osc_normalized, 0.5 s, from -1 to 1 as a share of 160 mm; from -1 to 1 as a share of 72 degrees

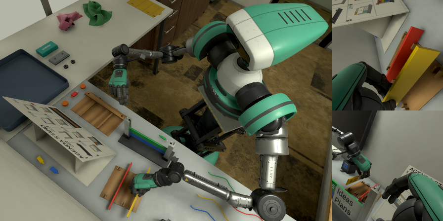R 467 -142 216, 0 54 -84, 46 75 48, 36, tips 15 22 125, 23 72 126, 6 72 125, -10 40 66, -21 39 59. L 532 235 77, 38 39 -84, -71 70 0, 1, tips 15 -38 124, 25 -53 125, 7 -54 125, -10 -41 58, -21 -40 52. Base. Camera 613 360 990, -33 -43 -84, -91 39 16

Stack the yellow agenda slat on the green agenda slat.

[0.000, 0.000, 0.000, 0.000, 0.000, 0.000, 0.25, 0.000, 0.000, 0.000, 0.000, 0.000, 0.000, 0.000, 0.000, 0.000, 0.000, 0.000, 0.000, 0.000, 0.000, 0.000, -0.078, -0.169, 0.158, -0.015, 0.001, -0.272, 1.00, 0.000, 0.000, 0.000, 0.000, 0.000, 0.000, 0.000, 0.000, 0.000, -0.002, -0.006, -0.005, -0.003, -0.006, -0.004, 0.000, 0.000, 0.000]
